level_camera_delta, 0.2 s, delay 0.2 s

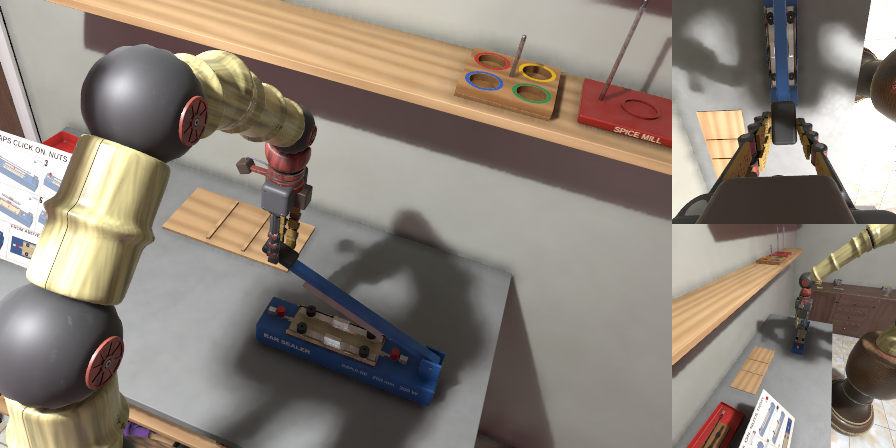R -35 807 797, -4 100 2, -36 1 -93, 40. Base. Camera 1081, 6 68 73, 100 -9 0

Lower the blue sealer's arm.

R471601512499500498490 B500500500
